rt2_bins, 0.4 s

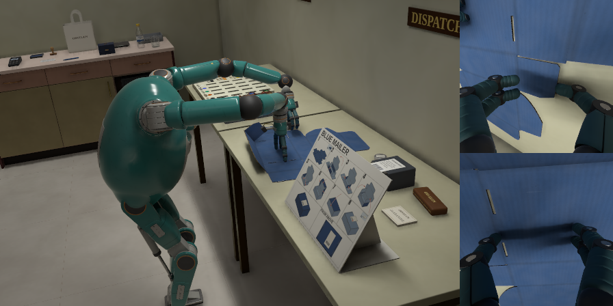R 537 -61 18, 1 0 -100, 3 100 0, 115, tips 0 -67 145, 12 65 146, -12 65 146. L 649 166 20, 3 -44 -90, 2 90 -44, 51, tips 0 37 131, 12 -32 131, -12 -32 131. Base. Camera 136 -1888 879, 9 91 -41, 99 -13 -9

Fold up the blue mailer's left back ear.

0 128 128 128 128 128 128 28 128 128 128 128 128 128 128 128 128 128 120 156 96 128 128 168 128 125 127 128 128 128 128 128 128 128 128 128
